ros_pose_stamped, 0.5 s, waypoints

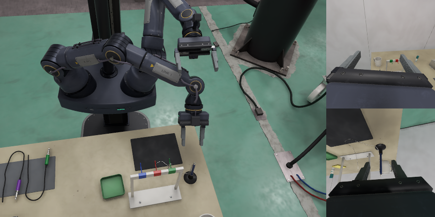R 447 345 125, 68 -2 -73, 2 100 -1, 60. L 327 333 413, 100 0 -9, -1 -100 -8, 110. Camera 954 116 1054, -58 11 -80, 8 99 8
right_pose: {position: {x: 0.4473, y: 0.3447, z: 0.1249}, orientation: {x: 0.005, y: 0.930, z: -0.007, w: 0.368}}
right_gripper: {position: 0.0596}
left_pose: {position: {x: 0.3269, y: 0.3329, z: 0.4125}, orientation: {x: -0.738, y: 0.030, z: -0.673, w: 0.028}}
left_gripper: {position: 0.1100}

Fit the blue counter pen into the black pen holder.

right_pose: {position: {x: 0.4375, y: 0.3449, z: 0.1338}, orientation: {x: 0.006, y: 0.930, z: -0.008, w: 0.366}}
left_pose: {position: {x: 0.3272, y: 0.3330, z: 0.4124}, orientation: {x: -0.738, y: 0.030, z: -0.673, w: 0.029}}
